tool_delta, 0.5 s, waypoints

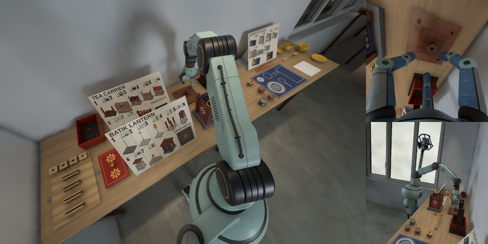R 41 604 716, -1 100 7, -34 -7 94, 56, tips 0 -36 147, 31 18 147, -31 18 147. Base. Head -32 57. Camera 1550, 0 84 54, 100 0 0

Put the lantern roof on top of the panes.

R509516563508501506501t500500500i500500500m499500500 B500500500 E500500
